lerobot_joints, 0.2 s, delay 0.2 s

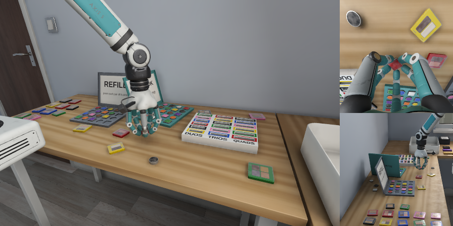R joints 44 18 123 0 39 -76, 371 -302 41, 0 0 -100, 85 53 0, 27, tips 0 -23 146, 20 -7 146, 12 17 146, -12 17 146, -21 -7 146. Torso joints 531. Base. Camera -115 -586 333, 86 33 -38, 34 -94 -4
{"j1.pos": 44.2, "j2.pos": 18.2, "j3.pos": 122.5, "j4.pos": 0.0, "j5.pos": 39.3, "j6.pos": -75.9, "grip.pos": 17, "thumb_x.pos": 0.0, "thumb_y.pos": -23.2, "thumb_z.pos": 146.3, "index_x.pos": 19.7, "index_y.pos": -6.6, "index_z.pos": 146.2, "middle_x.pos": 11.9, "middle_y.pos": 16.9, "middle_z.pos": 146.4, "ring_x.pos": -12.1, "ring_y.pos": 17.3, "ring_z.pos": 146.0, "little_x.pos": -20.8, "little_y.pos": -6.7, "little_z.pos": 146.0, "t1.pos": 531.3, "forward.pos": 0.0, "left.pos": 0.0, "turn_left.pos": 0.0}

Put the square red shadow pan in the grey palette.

{"j1.pos": 30.1, "j2.pos": 13.2, "j3.pos": 128.3, "j4.pos": -0.4, "j5.pos": 38.6, "j6.pos": -46.3, "grip.pos": 8, "thumb_x.pos": 0.0, "thumb_y.pos": -18.7, "thumb_z.pos": 144.2, "index_x.pos": 14.8, "index_y.pos": -4.6, "index_z.pos": 144.3, "middle_x.pos": 9.9, "middle_y.pos": 11.0, "middle_z.pos": 143.4, "ring_x.pos": -9.6, "ring_y.pos": 12.6, "ring_z.pos": 143.3, "little_x.pos": -15.2, "little_y.pos": -5.1, "little_z.pos": 143.3, "t1.pos": 531.4, "forward.pos": 0.0, "left.pos": 0.0, "turn_left.pos": 0.0}
